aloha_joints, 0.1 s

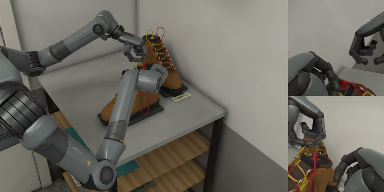R joints 24 24 -18 110 39 -59 22, 637 -71 208, 20 49 -85, 89 28 37, 4, tips 17 32 107, 25 61 109, 6 44 75, -13 40 67. L joints 43 25 -21 98 51 -74 6, 655 37 244, 7 -25 -97, -75 63 -22, 0, tips 16 -38 107, 24 -49 109, 6 -44 70, -13 -41 63. Torso joints 663. Base. Camera -100 -944 951, 51 64 -58, 78 -62 0
[0.752, 0.436, -0.374, 1.718, 0.882, -1.286, 0.099, 0.00, 0.016, -0.038, 0.107, 0.024, -0.049, 0.109, 0.006, -0.044, 0.070, -0.013, -0.041, 0.063, 0.413, 0.427, -0.307, 1.928, 0.683, -1.023, 0.382, 0.04, 0.017, 0.032, 0.107, 0.025, 0.061, 0.109, 0.006, 0.044, 0.075, -0.013, 0.040, 0.067, 0.663, 0.000, 0.000, 0.000]

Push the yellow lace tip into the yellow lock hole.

[0.753, 0.432, -0.378, 1.699, 0.881, -1.276, 0.090, 0.00, 0.018, -0.042, 0.106, 0.024, -0.045, 0.106, 0.006, -0.044, 0.070, -0.013, -0.041, 0.063, 0.415, 0.427, -0.307, 1.923, 0.685, -1.022, 0.381, 0.04, 0.017, 0.031, 0.108, 0.025, 0.060, 0.109, 0.006, 0.044, 0.074, -0.013, 0.040, 0.067, 0.663, 0.000, 0.000, 0.000]
